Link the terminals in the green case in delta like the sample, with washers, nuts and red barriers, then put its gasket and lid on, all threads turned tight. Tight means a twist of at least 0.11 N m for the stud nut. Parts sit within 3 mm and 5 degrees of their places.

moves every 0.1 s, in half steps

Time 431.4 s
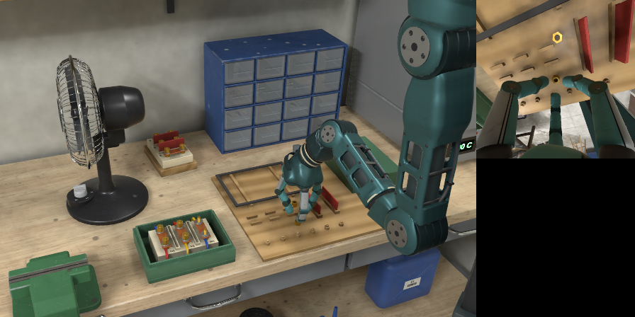C531 R539693507500600500589500454027t500478652i519511652m481511652e584651442

R500512500500494500500
R500516500500492500500
R500514500500492500500
R500516500
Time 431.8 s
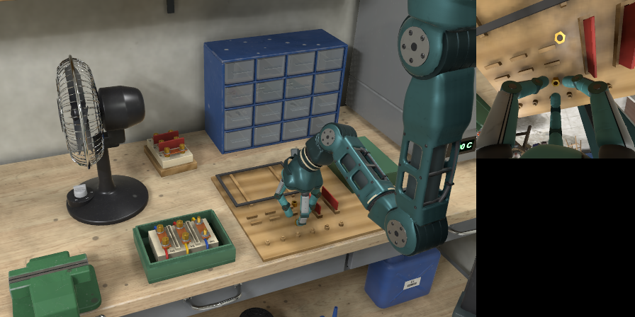C531 R540696507500600500591500459027t500478652i519511652m481511652e584651442

R500516500500498500500
R500516500
R500516500
hold
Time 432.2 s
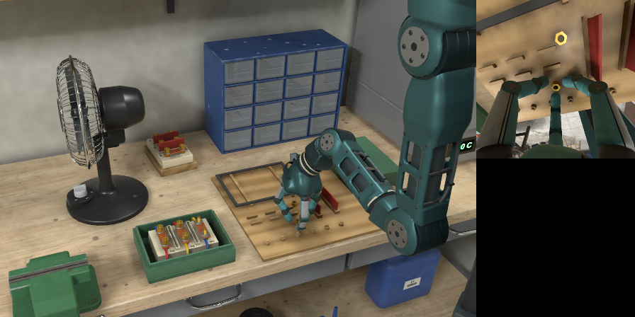C531 R539699507500600500591500459027t500478652i519511652m481511652e584651441

R500504500
Rt500502500i498499500m502499500
Rt500504500i496498500m504498500
Rt500505500
Rt500504500i496498500m504498500
